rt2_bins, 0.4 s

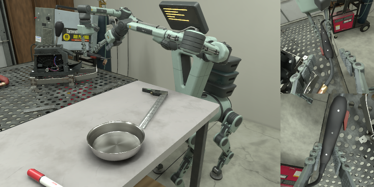R 605 -319 92, 0 0 -100, 95 32 0, 28. L 567 -180 139, 19 -79 -59, -97 -23 -1, 66. Camera 1043 986 400, -48 -78 -39, -85 52 1

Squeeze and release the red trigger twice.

0 136 101 92 127 128 129 255 97 163 162 127 127 127 109
